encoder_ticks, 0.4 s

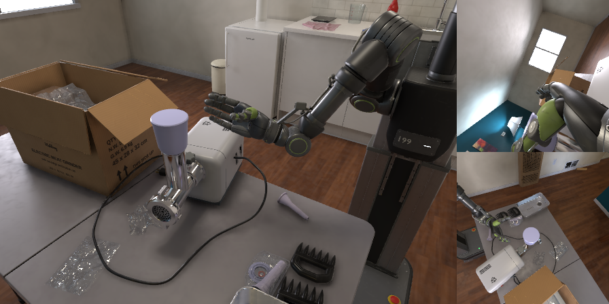R joints 146 -10 -24 125 55 76 99, 453 -428 368, 82 -40 41, -44 -90 -2, 83, tips 16 -10 109, 25 109 105, 7 110 109, -12 110 105, -31 105 86. Torso joints 704. Camera 996 -48 681, -69 -46 -56, -55 83 0
3704,1935,1769,3470,2669,2918,3172,83,16,-10,109,25,109,105,7,110,109,-12,110,105,-31,105,86,704

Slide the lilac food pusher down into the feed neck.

done
